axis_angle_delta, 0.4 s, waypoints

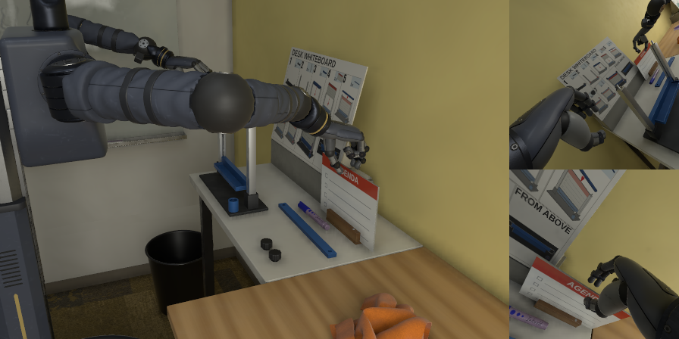R 637 -288 172, 25 -2 -97, 97 -4 25, 26, tips 15 27 124, 24 68 126, 6 68 125, -10 40 66, -21 39 60. L 463 278 256, 38 -31 -87, -68 55 -49, 36, tips 15 -21 124, 21 -72 125, 4 -72 125, -12 -73 122, -27 -75 109. Camera 19 -1165 571, 37 85 -36, 92 -40 0

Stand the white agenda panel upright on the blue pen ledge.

right position: 0.3 0.1 -2.0; rotation: 0.12 0.99 0.03 2.9; gripper: 2.5; thumb: 0.0 0.0 0.0; middle: 0.0 0.0 -0.1; ring: 0.0 0.0 -0.1; little: 0.1 0.0 -0.1
left position: 0.0 -0.1 0.1; gripper: 3.5; thumb: 0.0 0.0 0.0; ring: 0.0 0.0 0.0; little: 0.0 0.0 0.0
